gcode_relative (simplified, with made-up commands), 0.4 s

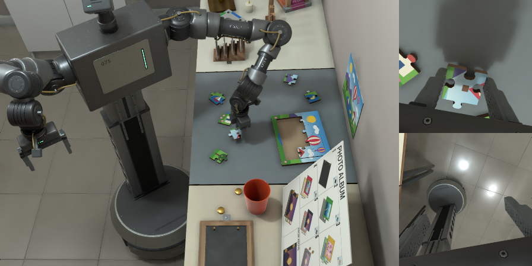R 413 -366 1419, 0 0 -100, 0 -100 0, 110. L 313 378 942, 0 -1 -100, 98 -17 0, 55. Base. Camera 1416 -296 2557, -57 25 -78, 49 87 -8

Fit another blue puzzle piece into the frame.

T2 G91 G1 X64.8 Y83.7 Z4.5 A-0.3 B-0.5 C30.4 S48.7
